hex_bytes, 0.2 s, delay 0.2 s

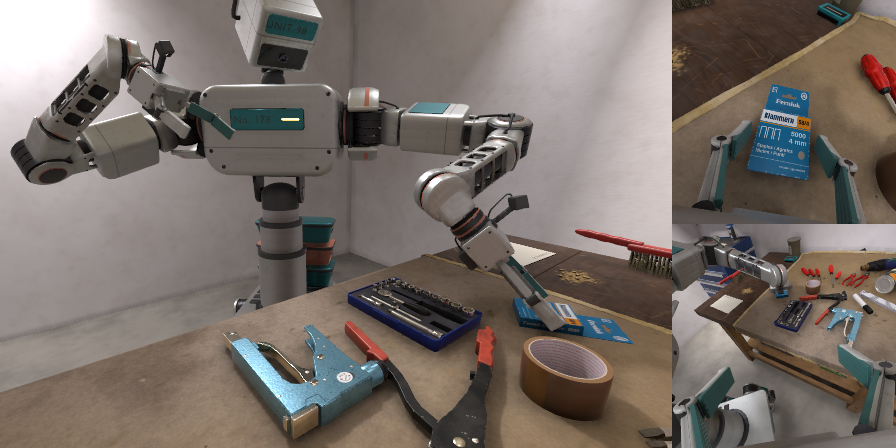R -260 -11 735, 77 60 -21, -26 -1 -97, 144. L 366 278 543, 67 70 -23, -32 0 -95, 95. Camera 306, 0 24 97, 100 0 0

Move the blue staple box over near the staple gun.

8008008008008008000028058007F880A8048027AC
